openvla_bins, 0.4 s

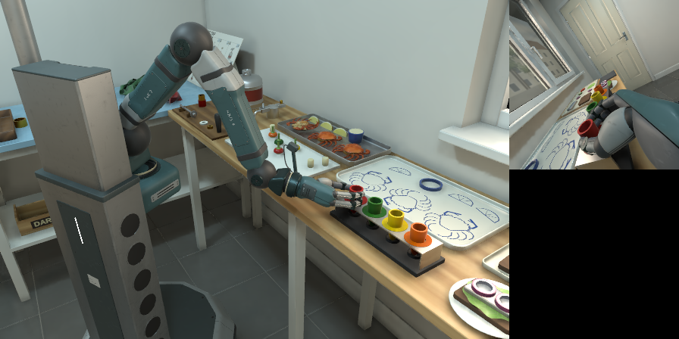R 248 59 1005, 93 5 36, 30 45 -84, 28, tips 16 23 124, 23 67 125, 6 66 125. Base. Camera 605, -4 -88 -46

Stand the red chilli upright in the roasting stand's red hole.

128 127 128 128 128 128 74 127 123 129 128 130 129 128 131 129 128 128 128
